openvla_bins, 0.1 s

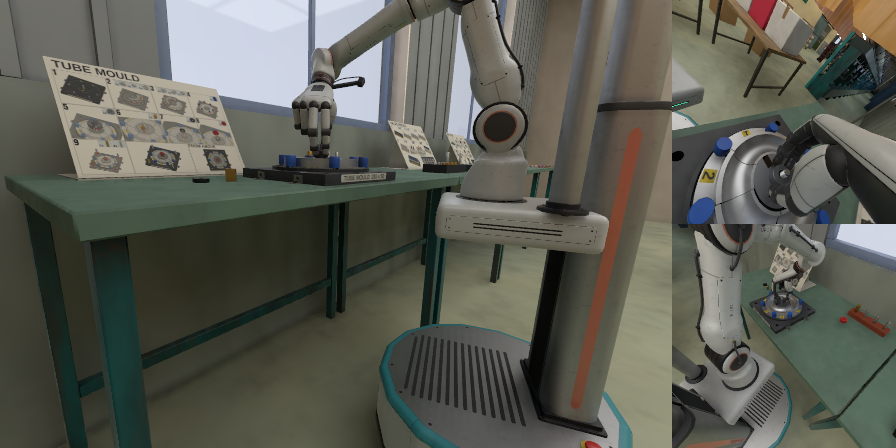R -39 -209 887, -3 98 21, -17 20 -97, 29, tips 22 39 177, 36 87 179, 9 90 178, -14 61 79, -31 59 72. Base. Camera 888, 3 -98 -21

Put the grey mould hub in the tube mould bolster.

128 116 125 128 128 128 58 128 127 128 128 128 128 128 128 128 128 128 128 128 128 128 128 128 128
